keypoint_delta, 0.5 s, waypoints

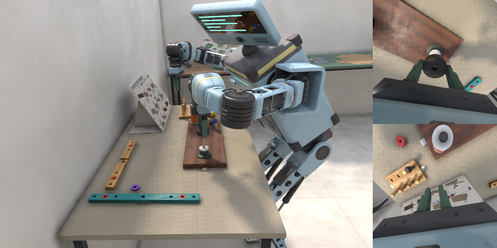R -77 406 1506, 0 100 -1, -32 -1 -95, 20. L 34 474 1060, 0 100 0, 21 0 -98, 55. Base. Camera 617, -3 38 92, 100 7 0

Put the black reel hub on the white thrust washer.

R500500500 L500507499499500510503500491
